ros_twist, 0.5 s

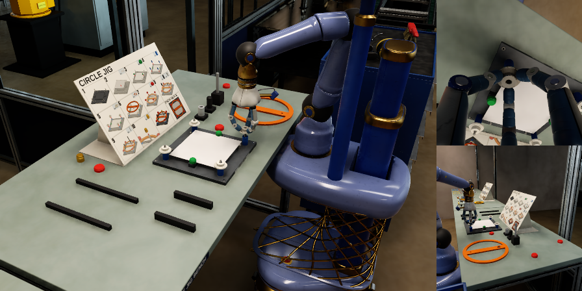R 244 237 80, -1 0 -100, 5 100 0, 24, tips 0 -19 145, 18 9 146, -18 10 146. Base. Camera -186 1346 747, 37 -77 -53, -90 -43 0

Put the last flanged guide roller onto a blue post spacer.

twist: {linear: {x: -0.001, y: 0.001, z: -0.036}, angular: {x: 0.00, y: 0.00, z: 0.00}}
gripper: {position: 0.009}
thumb: {thumb_x: 0.000, thumb_y: 0.000, thumb_z: 0.000}
index: {index_x: 0.000, index_y: 0.000, index_z: 0.000}
middle: {middle_x: 0.000, middle_y: 0.000, middle_z: 0.000}
cmd_vel: {linear: {x: 0.000, y: 0.000}, angular: {z: 0.000}}
